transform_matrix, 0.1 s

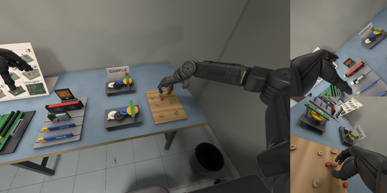R 566 -226 57, 0 0 -100, 53 85 0, 24, tips 12 21 104, 20 58 105, 5 58 105, -8 34 55, -18 33 50. L 500 305 302, 0 0 -100, -100 0 0, 81, tips 13 10 103, 18 -89 104, 3 -90 105, -11 -90 102, -24 -88 86. Base. Head -12 47. Camera 131 -16 529, 66 -14 -73, -21 -98 0
right matrix: -0.850 0.526 0.002 0.566 0.526 0.850 -0.004 -0.226 -0.004 -0.002 -1.000 0.057; gripper: 0.024; thumb: 0.012 0.021 0.104; index: 0.020 0.058 0.105; middle: 0.005 0.058 0.105; ring: -0.008 0.034 0.055; little: -0.018 0.033 0.050
left matrix: 0.001 -1.000 -0.002 0.500 -1.000 -0.001 -0.001 0.305 0.001 0.002 -1.000 0.302; gripper: 0.081; thumb: 0.013 0.010 0.103; index: 0.018 -0.089 0.104; middle: 0.003 -0.090 0.105; ring: -0.011 -0.090 0.102; little: -0.024 -0.088 0.086
base: 0.000 0.000 0.000
head: -0.209 0.821

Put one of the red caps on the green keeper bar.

right matrix: -0.910 0.416 0.003 0.560 0.416 0.910 0.001 -0.213 -0.002 0.002 -1.000 0.057; thumb: 0.013 0.022 0.104; index: 0.020 0.057 0.105
left matrix: 0.001 -1.000 -0.001 0.500 -1.000 -0.001 0.000 0.305 0.000 0.001 -1.000 0.303
head: -0.207 0.819
